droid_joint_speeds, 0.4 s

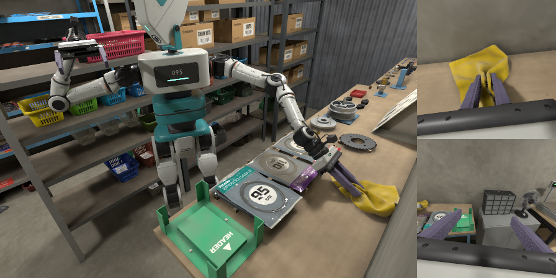R joints 16 74 65 141 -80 93 34, 336 -328 471, 93 22 -29, 23 -97 0, 128. L joints 77 40 -106 49 32 -36 -93, 747 516 23, 71 44 -56, 53 -85 1, 27. Torso joints 390. Base. Camera 1199 -107 610, -85 19 -50, 25 97 -7

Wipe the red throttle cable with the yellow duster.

[0.00, 0.00, 0.00, 0.00, 0.00, 0.00, 0.00, 0.00, 0.00, 0.00, 0.00, 0.00, 0.00, 0.00, 0.00, 0.76, 0.000, 0.000, 0.000, 0.000]
